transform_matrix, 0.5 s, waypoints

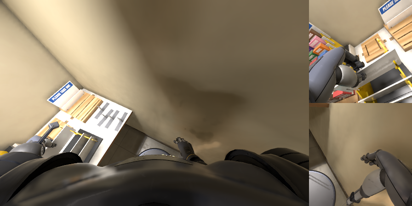R 174 -142 899, -6 11 -99, 100 8 -5, 96, tips 15 -12 123, 21 106 124, 4 106 125, -13 107 122, -28 104 102. L 202 506 1036, 3 7 -100, -37 -92 -7, 0, tips 15 -40 124, 23 -54 125, 6 -54 125, -10 -42 56, -22 -42 51. Base. Camera 117 -1 1585, 50 -1 -87, -2 -100 0
right matrix: -0.070 0.996 -0.056 0.174 0.990 0.076 0.115 -0.142 0.118 -0.047 -0.992 0.899; gripper: 0.096; thumb: 0.015 -0.012 0.123; index: 0.021 0.106 0.124; middle: 0.004 0.106 0.125; ring: -0.013 0.107 0.122; little: -0.028 0.104 0.102
left matrix: 0.927 -0.373 0.027 0.202 -0.374 -0.925 0.068 0.506 -0.001 -0.073 -0.997 1.036; gripper: 0.000; thumb: 0.015 -0.040 0.124; index: 0.023 -0.054 0.125; middle: 0.006 -0.054 0.125; ring: -0.010 -0.042 0.056; little: -0.022 -0.042 0.051
base: 0.000 0.000 0.000

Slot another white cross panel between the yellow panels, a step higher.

right matrix: -0.068 0.996 -0.054 0.174 0.991 0.074 0.113 -0.142 0.116 -0.046 -0.992 0.899
left matrix: 0.927 -0.373 0.027 0.201 -0.374 -0.925 0.068 0.505 -0.001 -0.073 -0.997 1.007; thumb: 0.017 -0.054 0.118; index: 0.022 -0.046 0.122; middle: 0.005 -0.047 0.122; ring: -0.011 -0.042 0.056
